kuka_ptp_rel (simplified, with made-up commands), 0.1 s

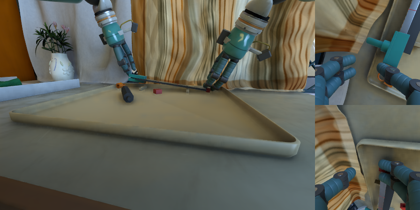R joints 99 77 -54 117 -108 67 80, 597 -164 37, 48 27 -83, -86 30 -40, 36, tips 0 -27 146, 12 25 147, -12 26 147. L joints 117 57 -64 79 -89 75 -131, 682 101 65, 27 -31 -91, -96 -5 -27, 32, tips 0 23 144, 12 -26 146, -12 -26 146. Torso joints 262. Base. Head 0 16. Camera 177 0 82, 96 0 -28, 0 -100 0

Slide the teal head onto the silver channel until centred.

R: GRIP(38.3)
L: PTP_REL {A1 0.14, A2 -0.61, A3 -0.16, A4 0.36, A5 -0.41, A6 -0.10, A7 0.99}
L: GRIP(37.3)
L: SET_thumb({thumb_x 0.0, thumb_y 1.2, thumb_z 0.5})
